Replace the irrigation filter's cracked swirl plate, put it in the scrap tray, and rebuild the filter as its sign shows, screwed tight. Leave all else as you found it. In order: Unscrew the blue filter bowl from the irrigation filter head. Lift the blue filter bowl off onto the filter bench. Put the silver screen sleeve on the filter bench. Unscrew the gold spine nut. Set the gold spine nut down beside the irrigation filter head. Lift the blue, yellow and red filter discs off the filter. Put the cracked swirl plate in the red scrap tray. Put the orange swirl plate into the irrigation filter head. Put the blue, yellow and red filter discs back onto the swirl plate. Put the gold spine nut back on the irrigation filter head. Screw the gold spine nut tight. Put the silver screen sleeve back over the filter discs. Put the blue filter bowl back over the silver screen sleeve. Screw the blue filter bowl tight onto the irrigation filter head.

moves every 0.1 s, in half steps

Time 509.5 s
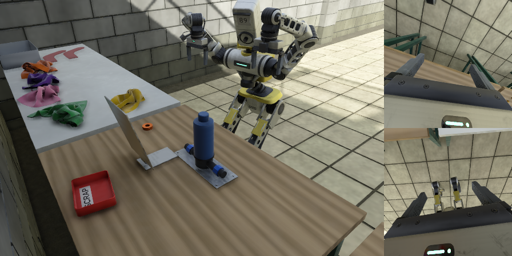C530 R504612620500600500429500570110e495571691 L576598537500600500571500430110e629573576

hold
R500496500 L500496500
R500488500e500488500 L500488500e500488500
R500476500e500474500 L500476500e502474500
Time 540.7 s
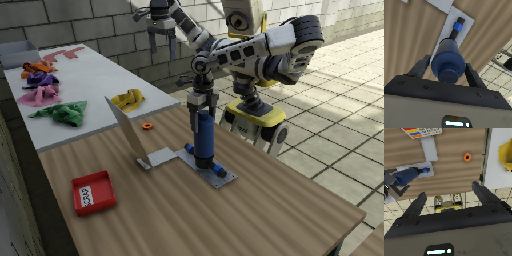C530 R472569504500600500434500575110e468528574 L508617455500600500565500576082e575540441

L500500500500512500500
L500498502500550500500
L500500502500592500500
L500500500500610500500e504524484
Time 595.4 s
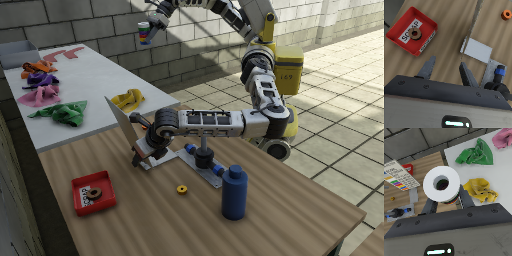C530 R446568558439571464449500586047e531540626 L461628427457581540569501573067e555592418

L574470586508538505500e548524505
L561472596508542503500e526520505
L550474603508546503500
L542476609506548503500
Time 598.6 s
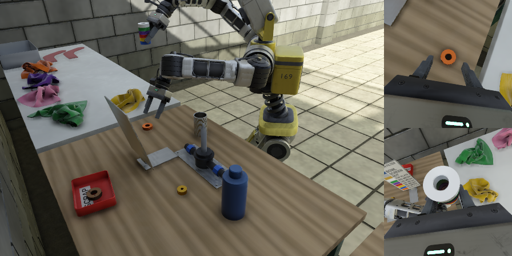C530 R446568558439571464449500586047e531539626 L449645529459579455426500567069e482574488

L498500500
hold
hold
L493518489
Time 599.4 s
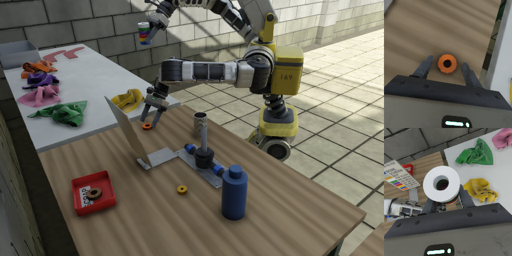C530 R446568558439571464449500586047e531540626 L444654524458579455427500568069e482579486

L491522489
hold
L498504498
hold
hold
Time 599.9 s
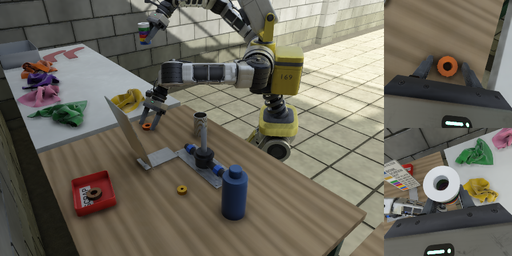C530 R446568558439571464449500586047e531540626 L443656523458579455427500568069e482580486

L500498500500500500460
L500498500500500500460
L500500500500500500460
L500500500500500500490
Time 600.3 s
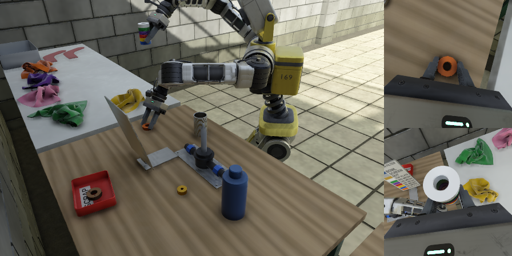C530 R446568558439571464449500586047e531540626 L443656523458579455427500568044e482580486

L500496500500500500490
L502476500500502500490
L504452500
L512426497500508500500
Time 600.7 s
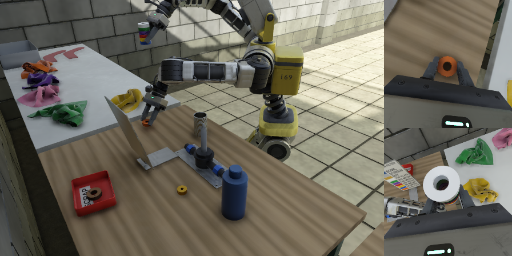C530 R446568558439571464449500586047e531540626 L444649523457579456428500570044e482578484

L520410496500514500500e513442465
L527406493500518500500e518438458
L531406491500522498500e523444454
L535408489500522500500e527448452
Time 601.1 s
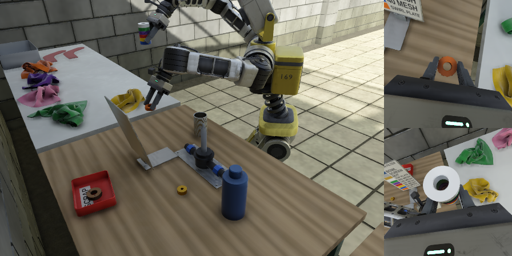C530 R446568558439571464449500586047e531539626 L449630522452579462438499578044e486565475

L537410490500522500500
L537408490498522500500
L537410490498522500500
L537414490500520500500
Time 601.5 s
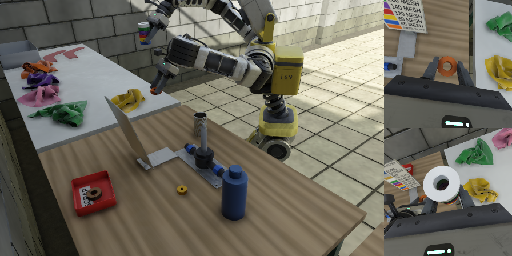C530 R446568558439571464449500586047e531540626 L459608519445579472454500589044e493556465

L533420491500514500500
L525438492500508500500
L517460496
L506482499
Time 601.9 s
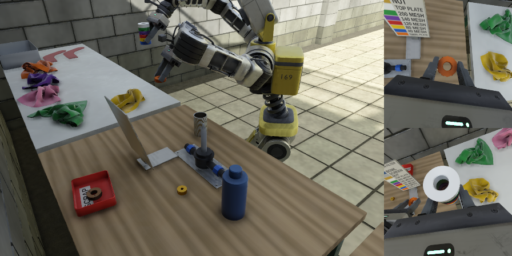C530 R446568558439571464449500586047e531540626 L464596518443579475459499591044e498551460

hold
hold
hold
hold
B500500503
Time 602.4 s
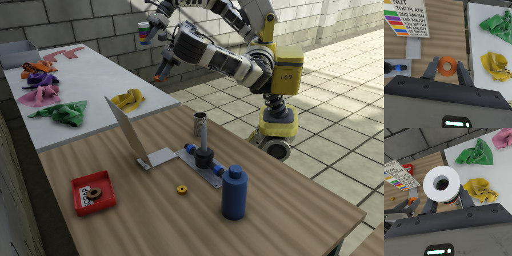C530 R446568558439571464449500586047e531540626 L463596518444579475459499591044e498551460

B500500509
B500500515
B500500521
R500500498 L500500498 B500500528
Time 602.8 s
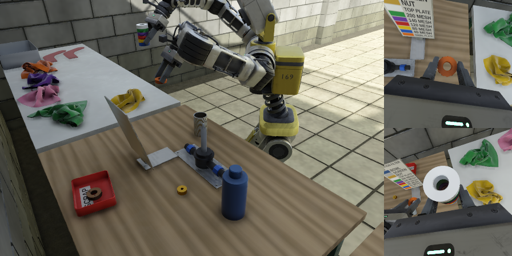C530 R445568551441571461445500583047e528540624 L465596512445579472454499589044e502551456

B500500534
B500500539
B500500544
B500500550
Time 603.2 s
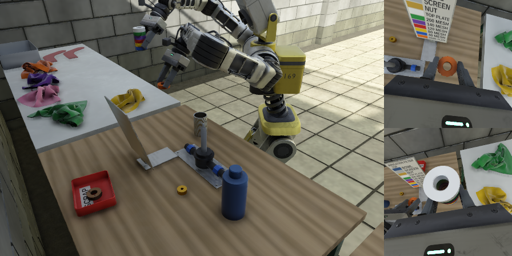C530 R445568533447571454435500576047e519540617 L470596497449579466443499582044e512551447

L502500498 B500500555
R500498498 B500500559
B500500564
B500500568
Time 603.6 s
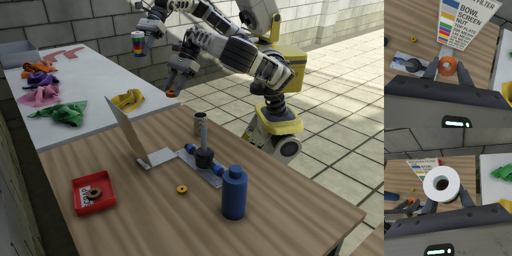C530 R449568507456571445422500562047e506540604 L480596477456579457429499570044e531551436

B500500571
B500500574
R502500500 B500500577
B500500579
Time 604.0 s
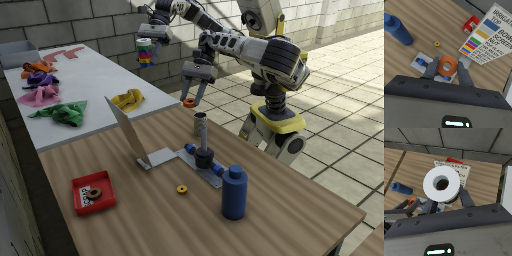C530 R461568478470571436409500542047e494540585 L498596455467579448415499552044e556551427

B500500581
R500498500 B500500583
B500500584
B500500584
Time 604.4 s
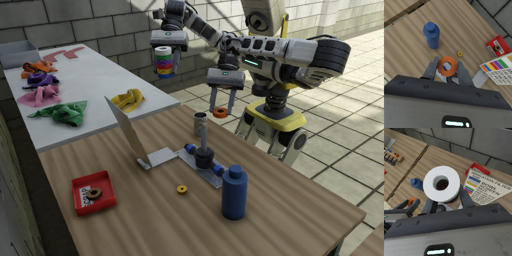C530 R481568449487571431402500518047e486540561 L523596436482579441404499529044e586551424

B500500584
B500500583
B500500582
L502498500500500498500 B500500581
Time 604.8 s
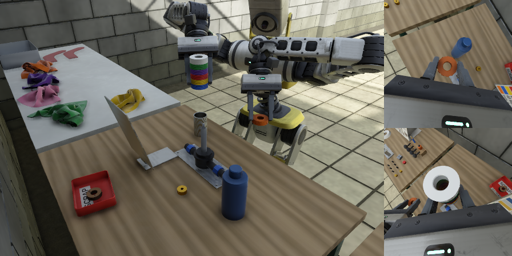C530 R508568426505571430400500492047e485540536 L552596425497579439400499504044e616551429

B500500579
L500500500 B500500577
B500500574
B500500570
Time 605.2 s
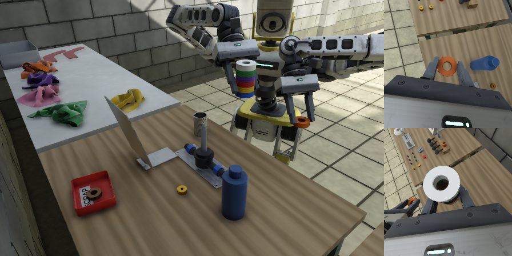C530 R537568412521571433405500470047e489540513 L580596421512579440402500480044e642551440

B500500567
B500500563
Le500492504 B500500559
L498498500 B500500554
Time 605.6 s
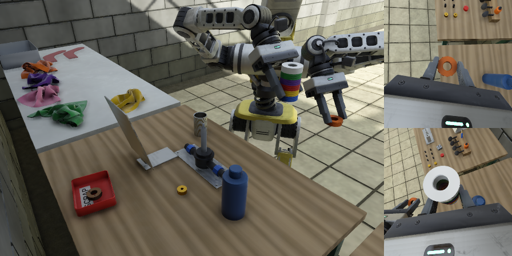C530 R563568406534571438412500452047e496540496 L603596423523579443407500462044e661550454

B500500549
R498500502 B500500544
B500500538
R498498500 B500500532
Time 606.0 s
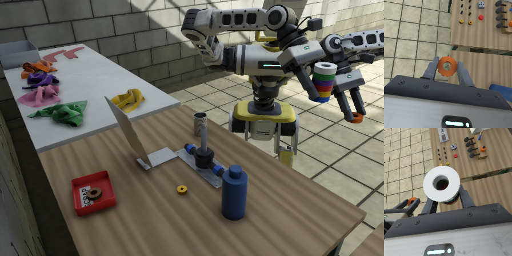C530 R580568405541571443419500441047e503540484 L618596426530579447413500451044e672550466

B500500526
L498500500 B500500521
B500500515
R498500500 L498500500 B500500508
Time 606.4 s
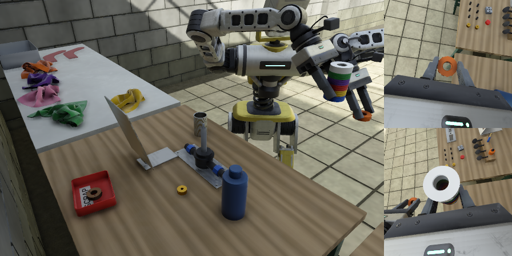C530 R588568405545571445423500437047e507540479 L625596429533579448416500446044e677550472

B498500500
B490500490
B477500478
R497496506 B463501466
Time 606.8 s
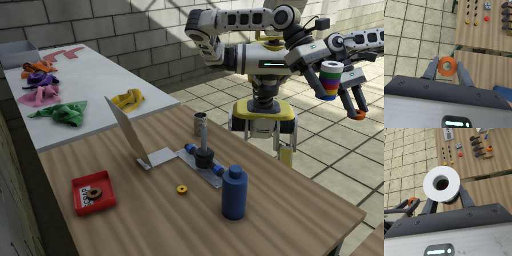C530 R583568411542571444420500440047e506540486 L620596433531579447414500449044e675550474

L497496506 B452502457
L498498504 B445503449
R500498502 B440503444
B439503443
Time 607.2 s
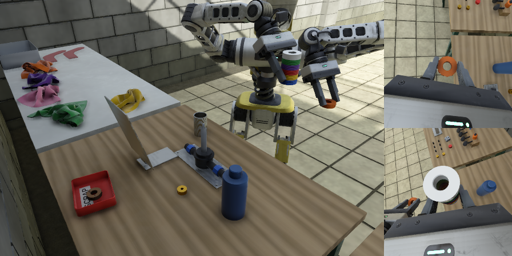C530 R566568437533571438411500453047e502540521 L607596453523579443407500464044e667550484

B441503445
L500500500500502502500 B446503449
B454502456
L502502498500500500500 B465501466
